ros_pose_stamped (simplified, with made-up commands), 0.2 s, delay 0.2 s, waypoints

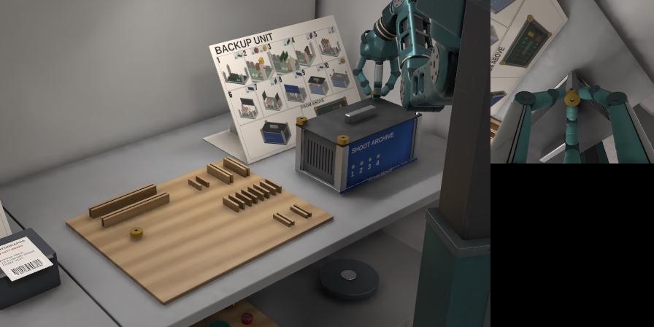R 658 -80 141, 0 -1 -100, -75 -66 1, 24, tips 0 -20 150, 18 10 151, -17 10 151. Base. Camera -926 557 816, 87 -17 -46, -19 -98 -1
pose: {position: {x: 0.6580, y: -0.0796, z: 0.1405}, orientation: {x: 0.912, y: -0.409, z: 0.000, w: 0.003}}
gripper: {position: 0.0239}
thumb: {thumb_x: 0.0000, thumb_y: -0.0201, thumb_z: 0.1503}
index: {index_x: 0.0180, index_y: 0.0104, index_z: 0.1510}
middle: {middle_x: -0.0172, middle_y: 0.0099, middle_z: 0.1513}
base: {forward: 0.0000, left: 0.0000, turn_left: 0.000}

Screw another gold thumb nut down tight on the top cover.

pose: {position: {x: 0.6581, y: -0.0790, z: 0.1411}, orientation: {x: 0.982, y: -0.189, z: -0.003, w: 0.001}}
gripper: {position: 0.0064}
thumb: {thumb_x: 0.0000, thumb_y: -0.0112, thumb_z: 0.1469}
index: {index_x: 0.0046, index_y: 0.0024, index_z: 0.1440}
middle: {middle_x: -0.0016, middle_y: 0.0009, middle_z: 0.1433}
base: {forward: -0.0001, left: 0.0000, turn_left: -0.001}
